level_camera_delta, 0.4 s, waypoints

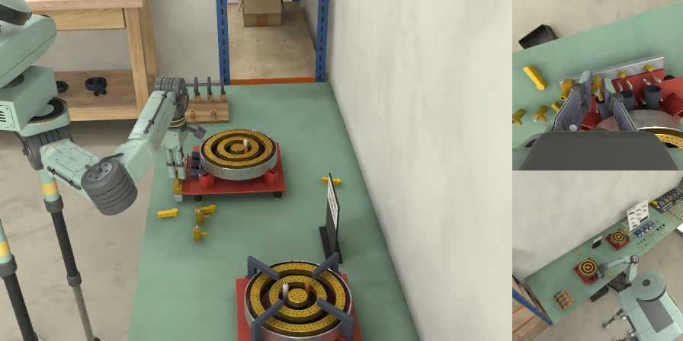R -229 944 1421, 1 100 0, 20 0 98, 18. Base. Camera 1005, -1 56 83, 100 1 0

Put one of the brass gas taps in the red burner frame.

R500509499500500501482 B500500500
